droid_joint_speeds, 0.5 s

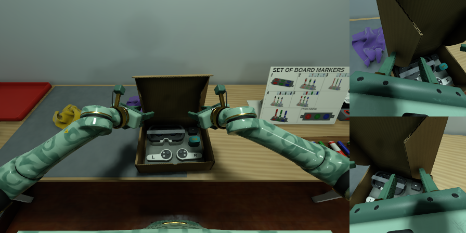R joints 43 40 -57 123 41 -73 62, 501 -90 213, 70 40 -59, 49 -87 0, 54. L joints 34 41 -45 123 45 -70 50, 503 119 211, 70 -41 -59, -51 -86 0, 54. Torso joints 373. Base. Head 0 50. Camera 131 0 625, 64 0 -77, 0 -100 0

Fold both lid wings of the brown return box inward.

[0.12, 0.60, 0.03, 0.06, 0.60, 0.57, -0.67, 0.48, 0.09, 0.60, 0.06, -0.01, 0.71, 0.49, -0.66, 0.48, 0.000, 0.000, 0.000, 0.000, 0.00, 0.00]
